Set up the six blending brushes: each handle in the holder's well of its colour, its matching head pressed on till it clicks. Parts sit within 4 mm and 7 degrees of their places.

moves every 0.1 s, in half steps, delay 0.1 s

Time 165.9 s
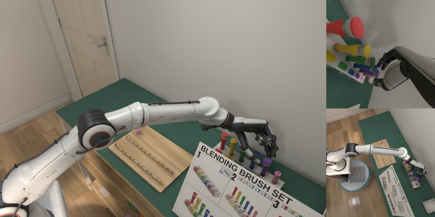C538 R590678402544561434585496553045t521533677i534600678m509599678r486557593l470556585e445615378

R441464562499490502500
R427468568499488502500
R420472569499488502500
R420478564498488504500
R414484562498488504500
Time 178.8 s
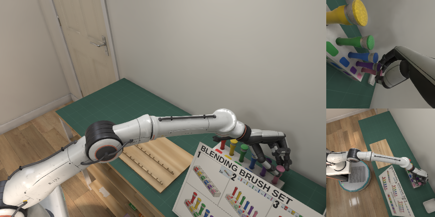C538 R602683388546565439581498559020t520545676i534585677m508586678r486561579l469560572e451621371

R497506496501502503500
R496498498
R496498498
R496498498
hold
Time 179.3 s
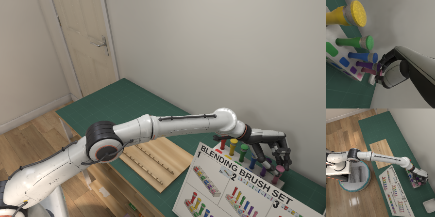C538 R602683388544565439581499558020t521545676i534586677m508585678r486561579l469560572e451622371

hold
Rt503521494i498491497m500489495
Rt501507498i499497499m500496498
Rt500499500i500501500m500501500
Rt500499500i500501500m500501500
Rt500499500i500502500m500502500
Rt500498500i500502500m500502500
Rt500495500i500505500m500506500r500499502l500499502
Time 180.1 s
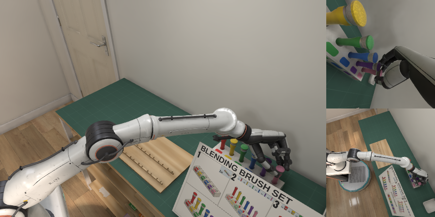C538 R601683388544566439582499558025t521542676i534588677m508588678r486561579l469560572e451621371

Ri500505500m500507500r501496504l500500504
Rt501498500m501505500r500497509l500498505
Rr500499506l501497508
Rr500500504l501498505
Rr500500503l500500504
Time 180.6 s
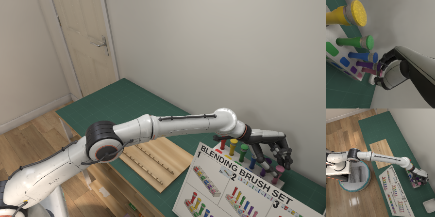C538 R601683388544566439582499558034t521538676i534593677m509595678r486558587l469557580e451621371

Rr500500503l501500502
Rr500500503l501500502
Rr500500503
R497496501t500497500i500504500m500503499r500500503l500499502
R493486505t500492500i500509500m500508499r500500503
R489472512t500493500m500507500
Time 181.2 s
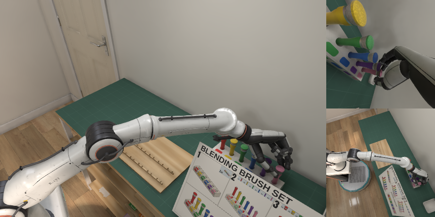C538 R601683388544566439582499558035t521538676i534594677m509595678r486557592l470557583e451621371

R484454519
R479444523l501500500
R478430525
R478426525
R481430519
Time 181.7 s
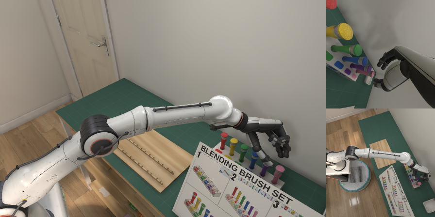C538 R598670394545565439581499558050t521531676i534602678m509602678r486557594l470556585e448616373

R486442513
R491454509
R492468507
R494484504
hold
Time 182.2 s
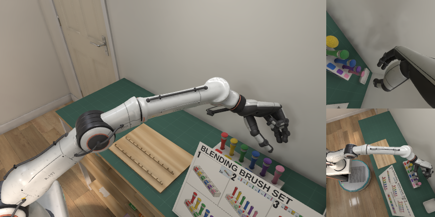C538 R595656398544566439581499558050t521531676i534602678m509602678r486557594l470556585e446613374

hold
R499498497
hold
hold
hold
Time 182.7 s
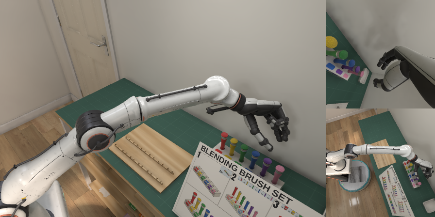C538 R594655398544566439582499558050t521531676i534602678m509602678r486557594l470556585e446614374

hold
hold
hold
hold
hold
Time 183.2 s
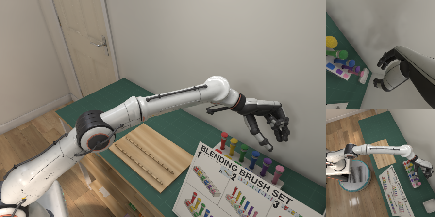C538 R594655398544566439582499558050t521531676i534602678m509602678r486557594l470556585e446614374

done
